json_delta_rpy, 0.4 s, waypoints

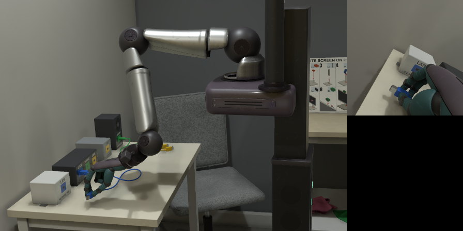R 467 290 38, 29 21 -93, 95 2 30, 3, tips 20 52 119, 21 73 127, 2 68 126, -9 33 68, -20 33 62. Base. Camera -227 1430 615, 34 -91 -25, -94 -33 -5

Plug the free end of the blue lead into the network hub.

{"arm": {"position": {"x": 9.7, "y": -9.3, "z": 33.0}, "rotation": {"roll": -2.0, "pitch": 19.9, "yaw": -24.2}, "grip": 0.00, "thumb": {"thumb_x": -2.2, "thumb_y": 24.4, "thumb_z": -16.4}, "index": {"index_x": -0.3, "index_y": -17.5, "index_z": -4.3}, "middle": {"middle_x": 2.0, "middle_y": -16.7, "middle_z": -7.3}, "ring": {"ring_x": -0.2, "ring_y": -0.2, "ring_z": -0.4}, "little": {"little_x": 0.9, "little_y": 0.4, "little_z": 0.0}}, "base": {"forward": 0.1, "left": 0.0, "turn_left": 0.0}}
